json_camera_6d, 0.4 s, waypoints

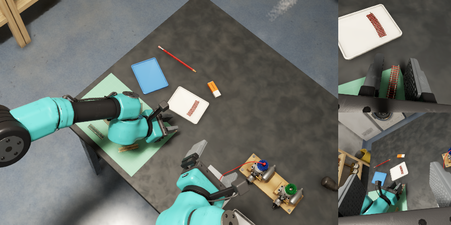R 100 114 861, 40 -57 71, 68 71 19, 94. L 2 38 1267, 73 -6 69, 36 88 -31, 32. Camera 1234, 8 -39 -92
{"right": {"position": [0.100, 0.114, 0.861], "rotation": [0.619, -0.405, -0.673, 0.675, 0.712, 0.192], "gripper": 0.094}, "left": {"position": [0.002, 0.038, 1.267], "rotation": [0.584, -0.477, -0.657, 0.364, 0.877, -0.314], "gripper": 0.032}}

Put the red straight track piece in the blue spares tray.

{"right": {"position": [0.100, 0.114, 0.861], "rotation": [0.619, -0.405, -0.673, 0.675, 0.713, 0.192], "gripper": 0.094}, "left": {"position": [-0.008, 0.048, 1.268], "rotation": [0.582, -0.463, -0.668, 0.301, 0.887, -0.352], "gripper": 0.032}}
